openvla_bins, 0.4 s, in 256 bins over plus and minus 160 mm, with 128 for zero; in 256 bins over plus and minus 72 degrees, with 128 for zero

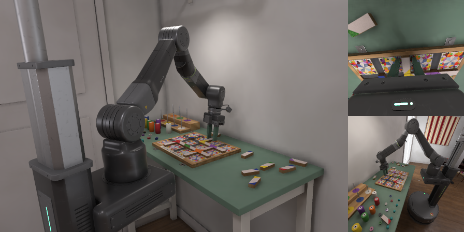R 190 109 1374, -8 99 15, 53 17 -83, 34. Base. Camera 478, -6 -97 -24

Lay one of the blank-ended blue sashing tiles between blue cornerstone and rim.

137 117 111 128 127 127 78 128 128 128
